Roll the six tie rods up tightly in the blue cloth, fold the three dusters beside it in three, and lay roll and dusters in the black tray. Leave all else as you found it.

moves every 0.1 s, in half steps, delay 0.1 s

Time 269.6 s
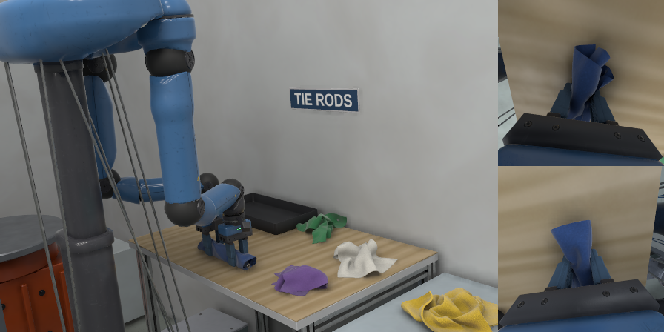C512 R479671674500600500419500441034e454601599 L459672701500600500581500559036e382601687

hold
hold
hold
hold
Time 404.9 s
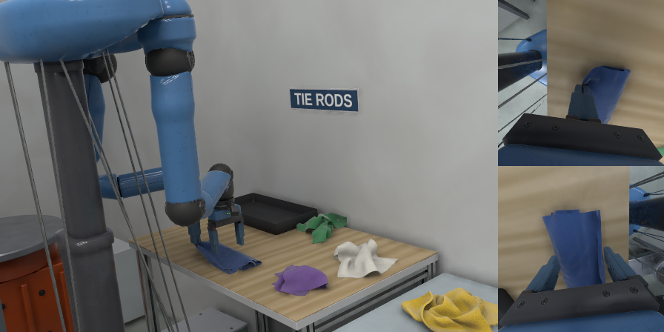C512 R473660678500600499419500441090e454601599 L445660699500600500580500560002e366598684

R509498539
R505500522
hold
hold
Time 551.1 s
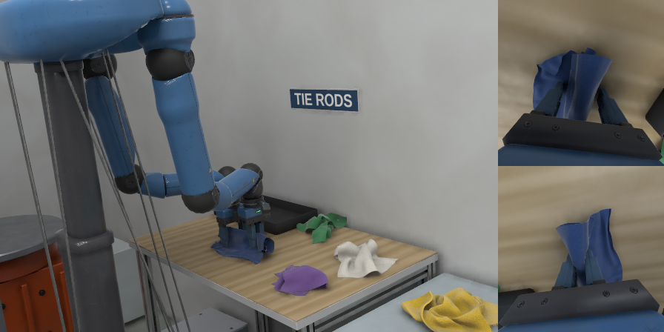C512 R494665692500600500421500439020e462599619 L475671718500600500579500561060e400600692

L501498498500500500495
hold
L500500500
L498500499500500500495
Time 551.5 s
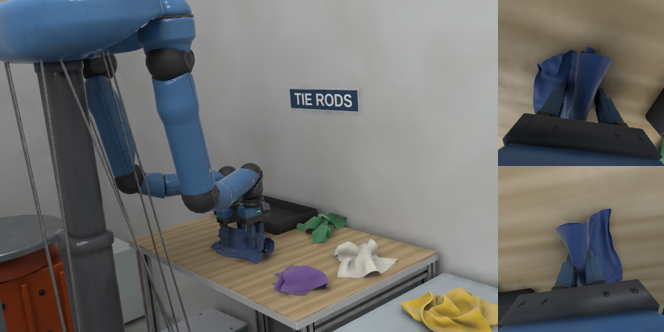C512 R494665692500600500421500439020e462599619 L475671717500600500579500561055e400600692

hold
L498500499500500500497
L500500500
L500500500500500500495
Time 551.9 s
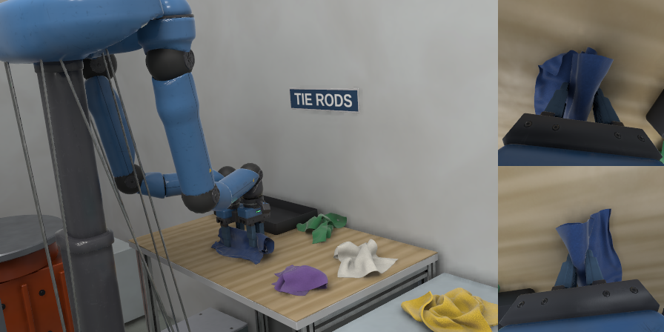C512 R494665692500600500421500439020e462599619 L475671717500600500579500561047e400600692

hold
L498500499500500500497
hold
hold
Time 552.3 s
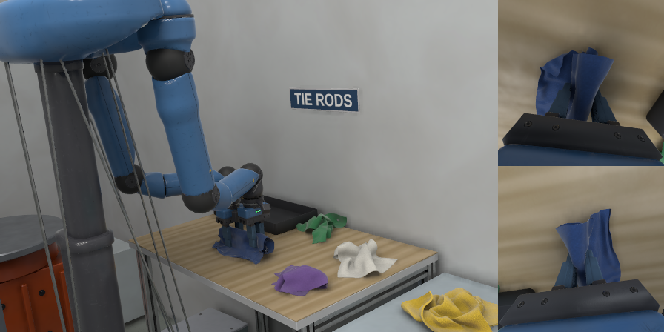C512 R494665692500600500421500439020e462599619 L475671717500600500579500561039e400600692

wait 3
L500498500500500500503
R502498501
R502500501
R504502502 L500500500
hold
R504500502 L500500500500500500497
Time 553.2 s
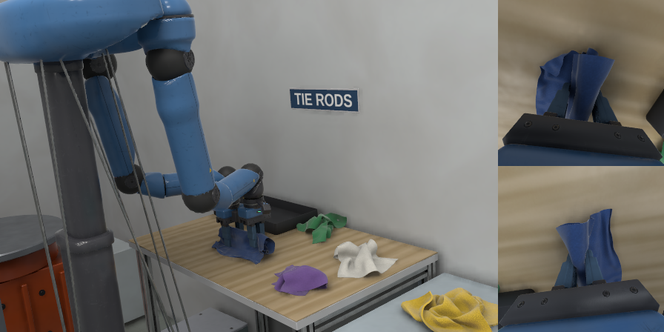C512 R495665693500600500421500439020e463599620 L475671717500600500579500561042e400600692

R504500502
hold
L500500500500500500509
hold
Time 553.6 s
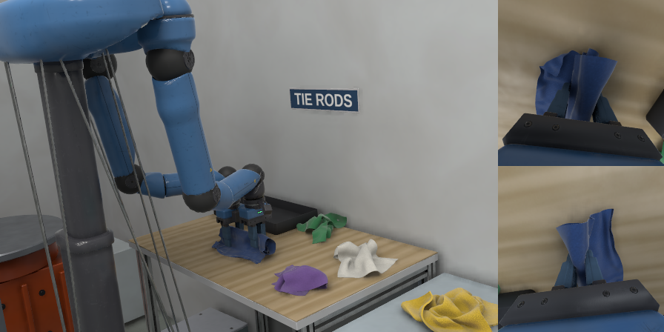C512 R495666693500600500421500439020e463599620 L475671717500600500579500561039e400600692

hold
hold
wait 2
R502498501500500500509
R502500501500500500510
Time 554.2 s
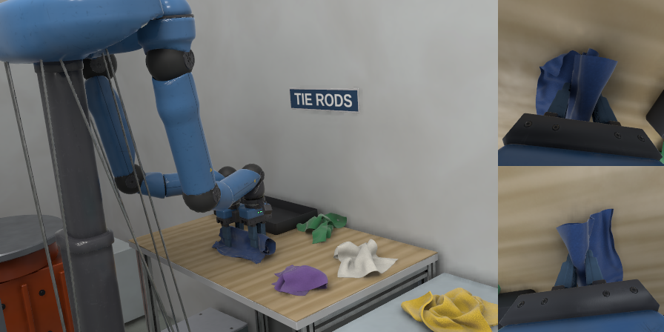C512 R496666693500600500421500439020e463599620 L475671717500600500579500561041e400600692

R502500501
R502498501500500500505
hold
R502498501
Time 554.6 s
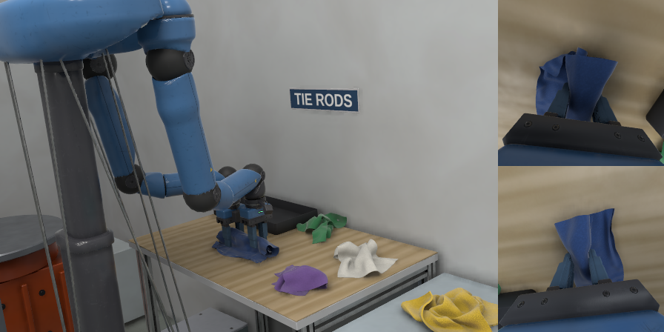C512 R496666693499600500421500439030e463599621 L475671717500600500579500561041e400600692

hold
R502500501
R504500502501500498506
R503500503501500498508
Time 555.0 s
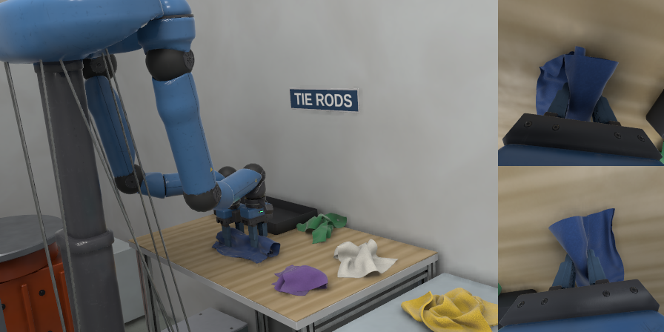C512 R496665693500600500421500439026e463599621 L475671717500600500579500561041e400600692

hold
R502500501
hold
hold
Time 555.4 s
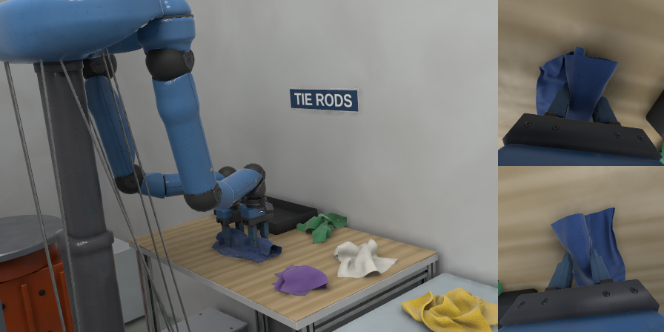C512 R497666694500600501421500439034e464599621 L475671717500600500579500561041e400600692

L498498499500500500496
hold
hold
hold
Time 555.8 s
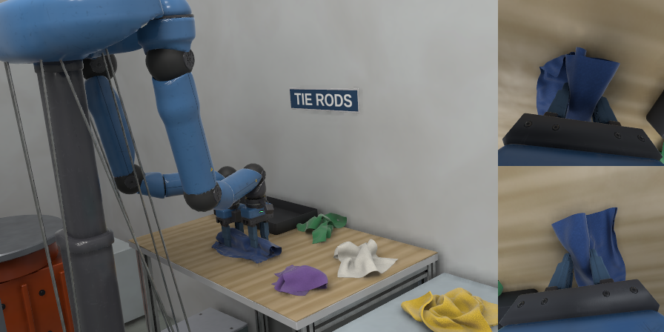C512 R497666694500600501421500439034e464599621 L475671717500600500579500561041e400600692

hold
hold
L501500498500500500495
hold
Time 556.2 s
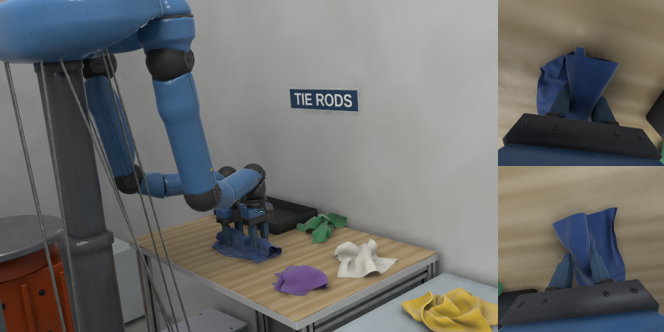C512 R497666694500600501421500439034e464599621 L475671717500600500579500561038e400600692

hold
L498500499500502500495
hold
hold
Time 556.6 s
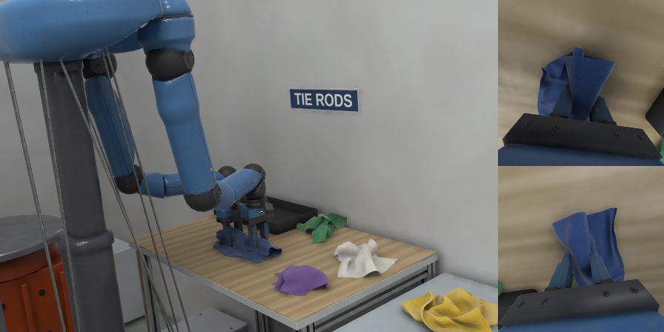C512 R497666694500600500421500439034e464599621 L475671717500600500579500561032e400600692

L498502499
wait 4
R500488500500500500510
R498476499
R497466497
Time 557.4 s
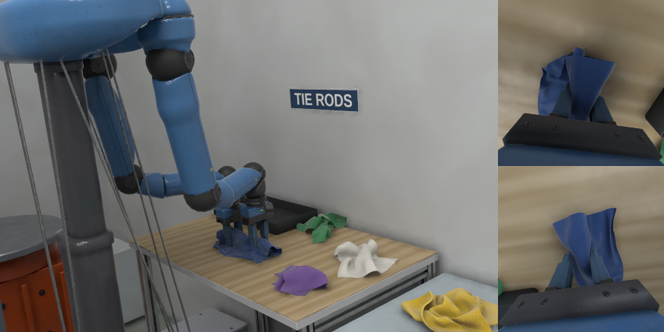C512 R497664694500600500421500439034e463599621 L475671717500600500579500561032e400600692

R494460493500500500507
R489464486 L498502499500500500500
R479474478500500500495
R470488469
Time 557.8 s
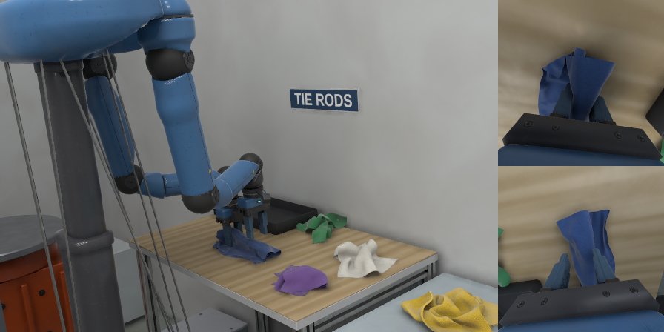C512 R495656691500600501421501439044e462599619 L475671717500600500579500561031e400600692

R466498468
R467512470497500501495
R474522475
R485528485500500500494
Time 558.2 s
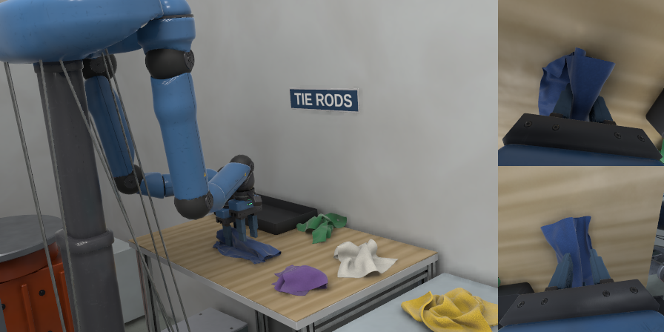C512 R488657684500600500421500439034e459601611 L475671717500600500579500561031e400600692

R492530492
R497520497
hold
hold
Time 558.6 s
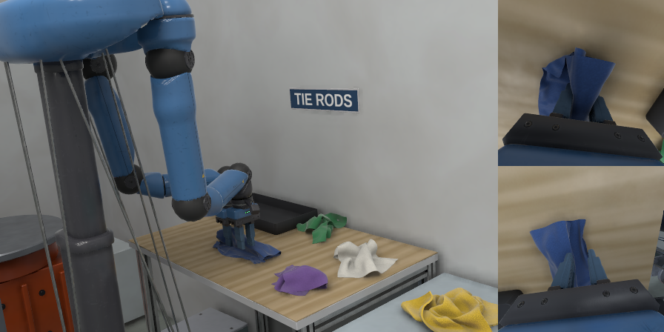C512 R486662683500600500421500439028e457601608 L475671717500600500579500561031e400600692

hold
hold
R499500502
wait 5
R504494511500500500519
R506488520500500500536
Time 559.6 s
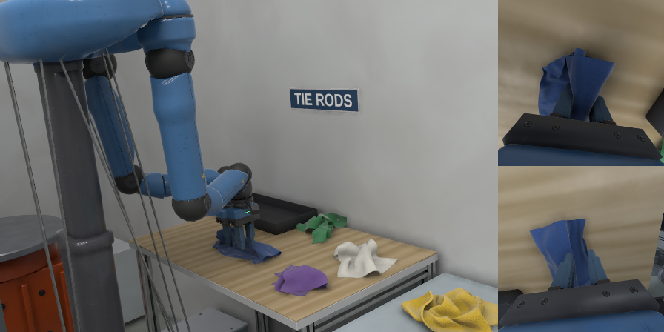C512 R486662683500600500421500439028e457601608 L475671717500600500579500561031e400600692

R509488524
R511492525500500500540
R513498525500500500540
R516502529500500500540
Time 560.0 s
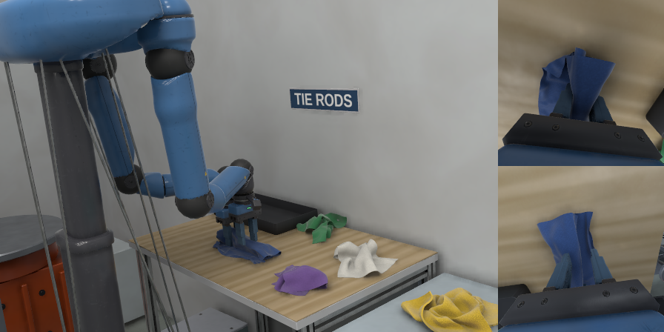C512 R488660688500600500421500439045e459600613 L475671717500600500579500561031e400600692

R515508526500500500533
R514510524
R509514515
R501518507
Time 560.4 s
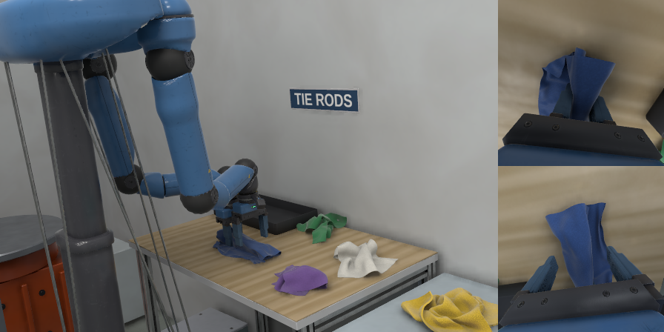C512 R491661694500600500421500439092e462599619 L475671717500600500579500561031e400600692

R499520502
R500520500
R500520500
R500522500
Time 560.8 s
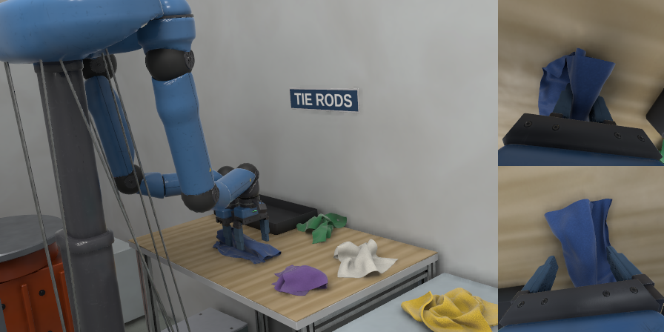C512 R492666694500600500421500439092e462599621 L475671717500600500579500561031e400600692

R500522500
R500518500
R500510500
hold
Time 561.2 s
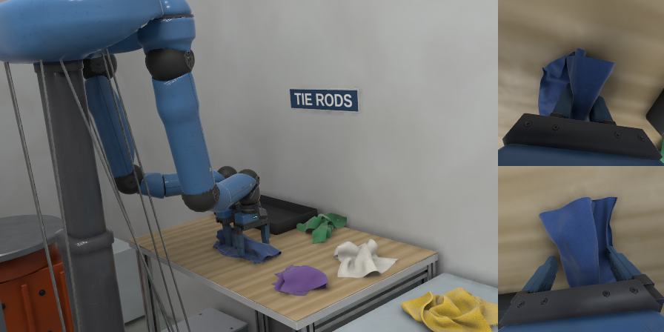C512 R492670694500600500421500439092e462599621 L475671717500600500579500561031e400600692

R500500500
hold
hold
R500500500500500500495
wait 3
R499500502500500500497
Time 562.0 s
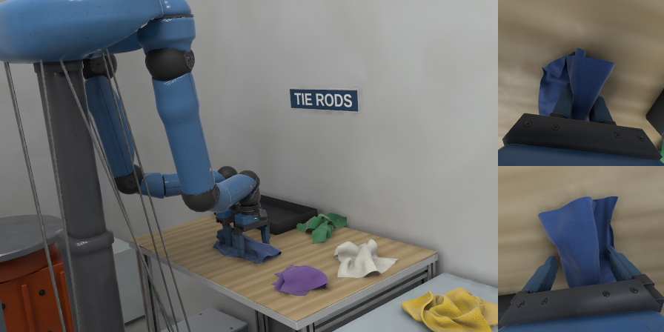C512 R492671694500600500421500439088e462599621 L475671717500600500579500561031e400600692

hold
hold
R500498500500500500495
hold
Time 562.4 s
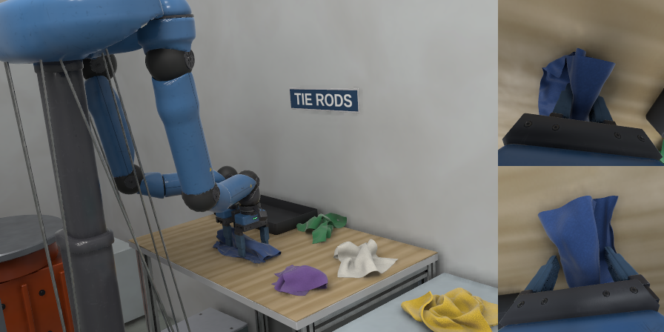C512 R492671695500600500421500439085e462599621 L475671717500600500579500561031e400600692

hold
R500500500500500500495
hold
R502500501500500500495
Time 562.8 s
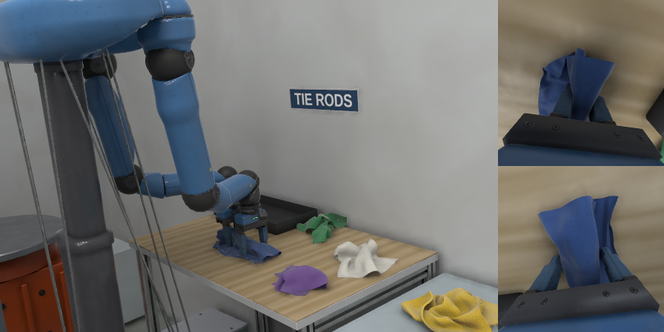C512 R492671695500600500421500439075e462599621 L475671717500600500579500561031e400600692

hold
R500500500500500500496
hold
R500500500500500500495
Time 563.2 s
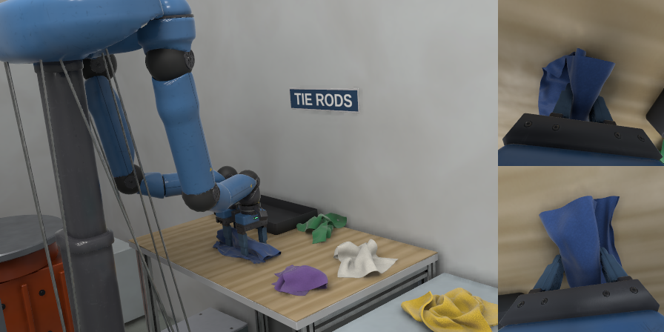C512 R492671695500600500421500439066e463599621 L475671717500600500579500561031e400600692

hold
R500500500500500500495
hold
R500500500500500500497
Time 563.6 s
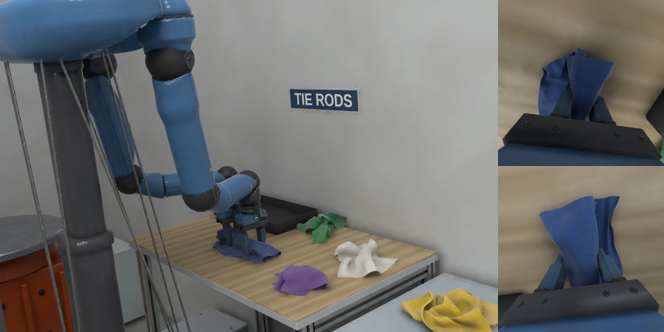C512 R492671695500600500421500439056e463599621 L475671717500600500579500561031e400600692

hold
hold
hold
hold
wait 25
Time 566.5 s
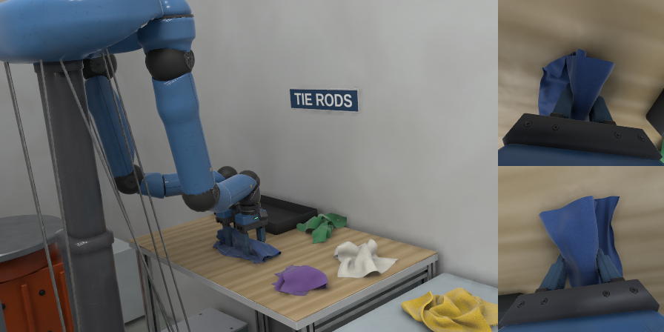C512 R492671695500600500421500439053e463599621 L475671717500600500579500561031e400600692

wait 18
R500500500500500500495
hold
hold
hold
R500500500500500500505
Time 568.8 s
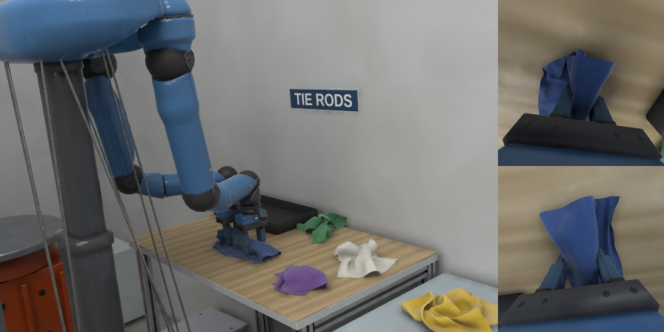C512 R492671695500600500421500439052e463599621 L475671717500600500579500561031e400600692

R500500500500500500508
hold
hold
R500500500500500500495
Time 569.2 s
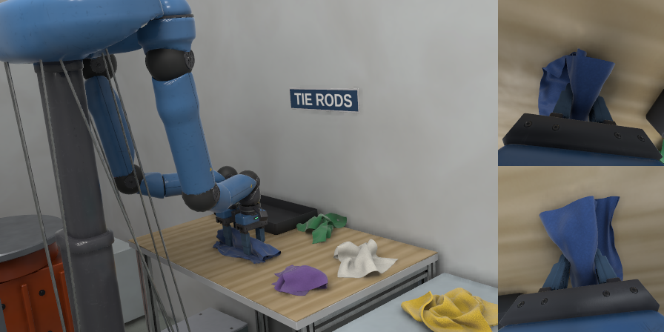C512 R492671695500600500421500439046e463599621 L475671717500600500579500561031e400600692

hold
R500500500500500500497
hold
hold
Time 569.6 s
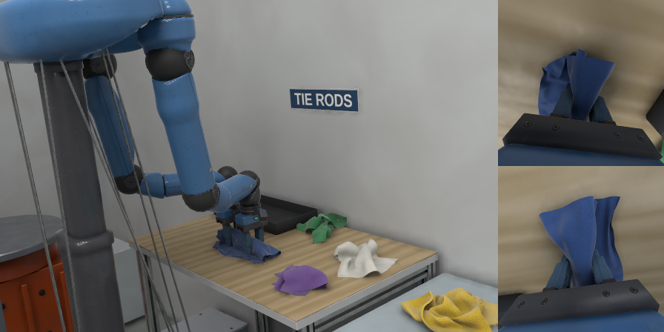C512 R492671695500600500421500439038e463599621 L475671717500600500579500561031e400600692

hold
R499500502500500500495
hold
R500500500
R502500501500500500495 L500502500500500500495
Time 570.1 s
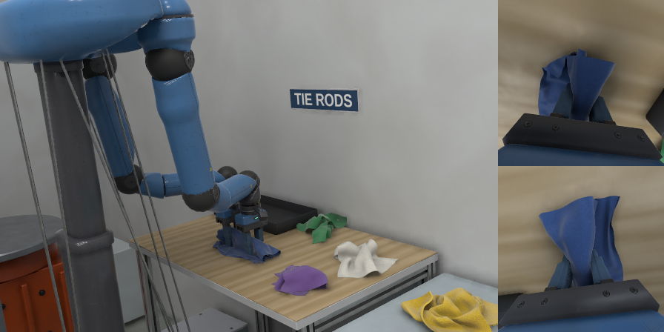C512 R492671695500600500421500439034e463599621 L475671717500600500579500561031e400600692

hold
R500502500500500500495
hold
R500502500
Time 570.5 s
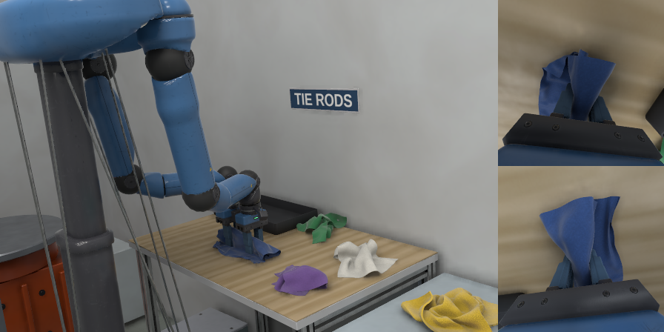C512 R492671695500600500421500439031e463599622 L475671717500600500579500561030e400600692

hold
hold
hold
hold
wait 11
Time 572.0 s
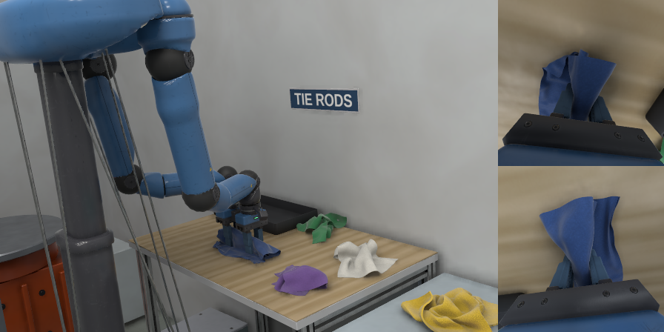C512 R492671695500600500421500439031e463599621 L475671717500600500579500561030e400600692

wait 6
R500502500500500500505
hold
hold
R500502500499500502505
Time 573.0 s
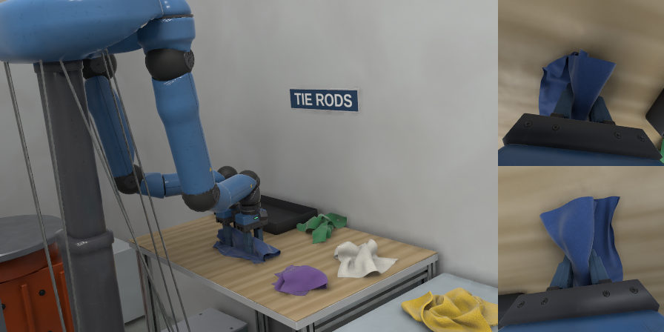C512 R492671695500600500421501439030e463599621 L475671717500600500579500561030e400600692

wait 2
L500502500500500500510
hold
L500502500500502500505
hold
